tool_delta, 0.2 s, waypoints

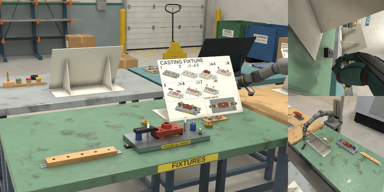R 460 535 1950, -20 76 62, -97 -24 -2, 0, tips 28 65 80, 24 92 102, 4 33 54. Base. Camera 578, 1 28 96, 100 -2 0

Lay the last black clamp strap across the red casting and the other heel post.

R509533522500500501500t500500500i500500500m500500500 B500500500
